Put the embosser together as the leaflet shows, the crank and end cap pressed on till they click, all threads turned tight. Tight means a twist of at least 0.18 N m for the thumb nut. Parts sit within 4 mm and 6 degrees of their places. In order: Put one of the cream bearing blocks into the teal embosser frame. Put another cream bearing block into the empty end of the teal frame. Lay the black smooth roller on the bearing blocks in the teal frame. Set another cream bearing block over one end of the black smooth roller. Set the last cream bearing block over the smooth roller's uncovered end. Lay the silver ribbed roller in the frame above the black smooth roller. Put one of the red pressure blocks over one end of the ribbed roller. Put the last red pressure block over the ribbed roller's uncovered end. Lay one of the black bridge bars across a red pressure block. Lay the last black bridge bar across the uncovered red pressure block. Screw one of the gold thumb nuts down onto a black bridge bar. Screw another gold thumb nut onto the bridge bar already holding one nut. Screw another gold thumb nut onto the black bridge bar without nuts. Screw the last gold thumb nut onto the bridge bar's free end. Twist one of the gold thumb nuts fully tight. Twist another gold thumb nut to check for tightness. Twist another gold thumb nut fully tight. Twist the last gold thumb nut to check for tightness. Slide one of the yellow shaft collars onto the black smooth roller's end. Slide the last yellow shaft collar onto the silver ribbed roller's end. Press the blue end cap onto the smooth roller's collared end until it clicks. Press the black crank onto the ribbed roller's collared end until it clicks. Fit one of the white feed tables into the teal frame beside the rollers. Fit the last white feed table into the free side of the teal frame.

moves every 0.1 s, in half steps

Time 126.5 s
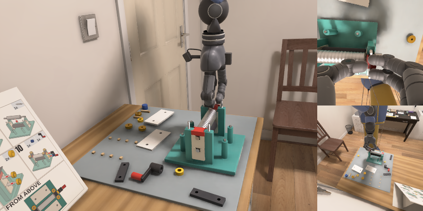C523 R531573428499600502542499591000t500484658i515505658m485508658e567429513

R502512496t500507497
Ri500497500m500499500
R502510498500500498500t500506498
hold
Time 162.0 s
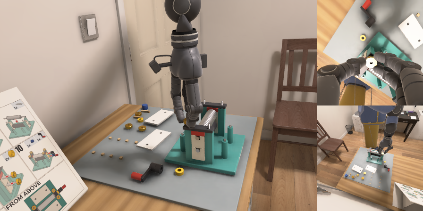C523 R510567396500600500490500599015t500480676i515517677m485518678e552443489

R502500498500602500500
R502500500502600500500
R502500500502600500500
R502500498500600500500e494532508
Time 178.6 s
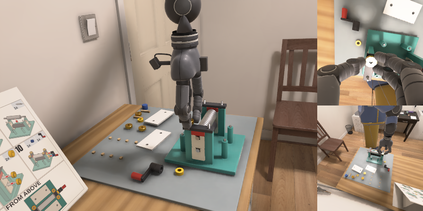C523 R510567396501600500533500594015t500480676i515518678m485516677e555431483

R502498500502600500500t500512496
R502496500502600500500
R502498502500602500500e490538518
R502498502500598500500
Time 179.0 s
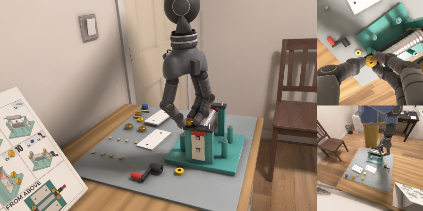C523 R510567397501600500589499546015t500480677i515518677m485516677e554438488

R504496500502590500500e492524504
R504496500502586500500e494516500
R504498500502590500500e494520506
R504498500500596498500
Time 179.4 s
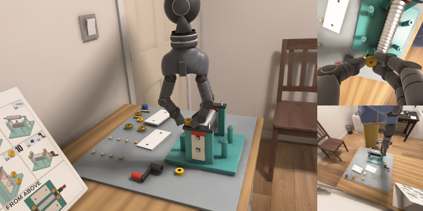C523 R510567397500600500595500470015t500480677i515518677m485516677e552442490

R504498500500598498500e492536512
R506496500502598500500
R506496498502596500500e494528506
R506498498502596500500
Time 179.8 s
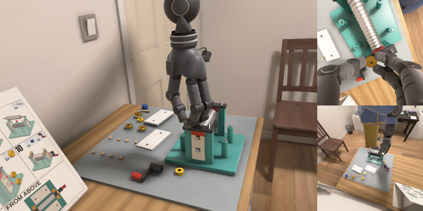C523 R510567397500600500558500418015t500480677i515518678m485517677e551449492

R506498498500596500500
R506496496500596500500e494530506
R506496496500596498500
R506498494500594498500
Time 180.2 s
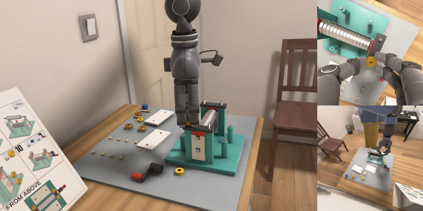C523 R510567398501600500480500402015t500480677i515518678m485517677e550455495

R506496494502594500500e496524504
R504496494502596500500
R504496494500596500500
R504496494500592500500e498514504
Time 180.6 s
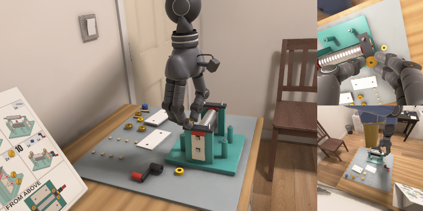C523 R511567398500600500420500439015t500480677i515518678m485517677e550461496

R502498494500590500500e500484490
R502496494500572500500
R502496494500536500500
R502496496500510500500
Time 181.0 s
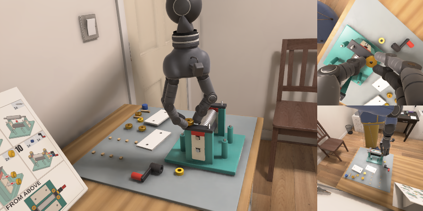C523 R511567397501600500401501485015t500480677i515518677m485516677e550459495

hold
hold
R502496496t500507498i500495499m500496499e502488498
R502496496500498500500t500501500i500499500m500499500e502478490
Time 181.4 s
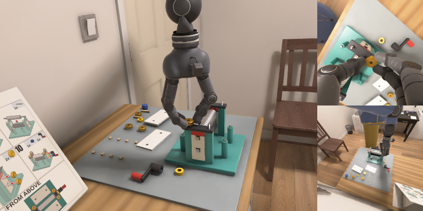C523 R511567397501600500401501486015t500480677i515518677m485516677e550458495

Rt500499500i500501500m500501500e502478490
R502498496500492500500t500498500i500503500m500503500e502482492
R502498498500458500500t500497499i500503499m500503499e504478494
R502498498498422500500m500502500
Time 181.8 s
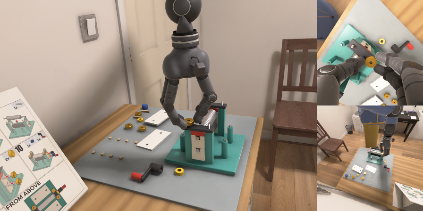C523 R511567397501600500404501472021t500477677i515521678m485519678e551452493

R502496500498406500500i500501500e504478496
R500496500500404502500m500501500
R502498498500404502500e504476490
R502498498500404500500m500502500
